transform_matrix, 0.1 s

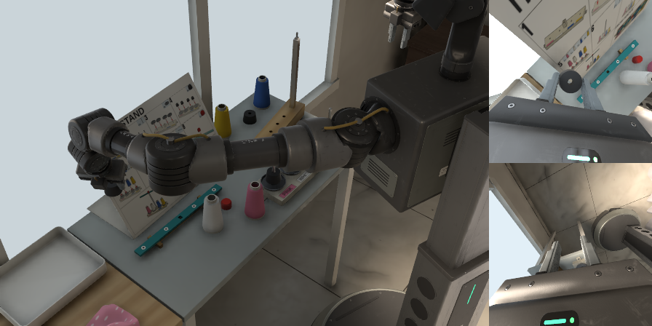R 549 -340 254, 0 0 -100, -99 -17 0, 38. L 476 675 190, 34 -26 -91, -62 -79 -1, 42. Camera -676 965 1309, 63 -38 -68, -51 -86 0
right matrix: 0.171 -0.985 0.002 0.549 -0.985 -0.171 0.000 -0.340 0.001 -0.002 -1.000 0.254; gripper: 0.038
left matrix: 0.710 -0.618 0.338 0.476 -0.561 -0.786 -0.258 0.675 0.425 -0.007 -0.905 0.190; gripper: 0.042

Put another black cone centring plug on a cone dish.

right matrix: 0.170 -0.986 0.002 0.549 -0.986 -0.170 0.000 -0.340 0.000 -0.002 -1.000 0.254
left matrix: 0.736 -0.583 0.345 0.493 -0.527 -0.813 -0.250 0.619 0.426 0.002 -0.905 0.193; gripper: 0.034
